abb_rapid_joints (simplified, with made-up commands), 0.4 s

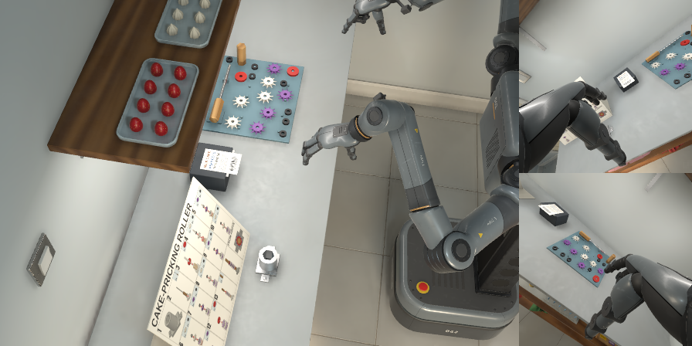R joints 47 117 -28 129 98 -61 41, 505 -335 1077, 0 0 -100, 100 0 0, 71, tips 17 -13 122, 29 105 124, 6 44 77, -13 40 67. L joints 70 67 -35 115 71 -98 57, 579 181 1117, 0 0 -100, -100 0 0, 96, tips 17 13 122, 29 -106 123, 6 -107 125, -18 -107 121. Torso joints 550. Base. Camera 650 1145 2437, 6 -55 -83, -99 -13 1
T_ROB_R: MoveAbsJ [47.1,117.3,-28.2,128.6,98.4,-61.3,41.5], v10, fine, tool0;
T_ROB_R: g_MoveTo 70.8;
T_ROB_R: Set_thumb [16.8,-13.0,121.8];
T_ROB_R: Set_index [29.0,104.9,123.5];
T_ROB_R: Set_middle [5.6,43.7,77.5];
T_ROB_R: Set_ring [-13.1,40.1,67.3];
T_ROB_L: MoveAbsJ [70.4,66.7,-34.8,115.5,70.6,-97.7,56.6], v10, fine, tool0;
T_ROB_L: g_MoveTo 96.0;
T_ROB_L: Set_thumb [16.9,12.7,122.0];
T_ROB_L: Set_index [29.1,-106.0,123.5];
T_ROB_L: Set_middle [5.6,-106.9,124.6];
T_ROB_L: Set_ring [-18.0,-107.0,121.0];
Set_torso [550.0];
Set_base [0.0,0.0,0.0];

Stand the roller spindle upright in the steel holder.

T_ROB_R: MoveAbsJ [46.7,114.5,-27.4,127.8,96.5,-63.2,42.2], v150, fine, tool0;
T_ROB_R: g_MoveTo 70.5;
T_ROB_R: Set_thumb [16.8,-12.7,121.9];
T_ROB_R: Set_index [29.1,104.9,123.5];
T_ROB_R: Set_middle [5.6,43.7,75.6];
T_ROB_R: Set_ring [-12.9,40.0,67.1];
T_ROB_L: MoveAbsJ [70.2,66.4,-35.2,114.4,70.3,-97.1,55.8], v100, fine, tool0;
Set_base [32.8,0.9,3.5];
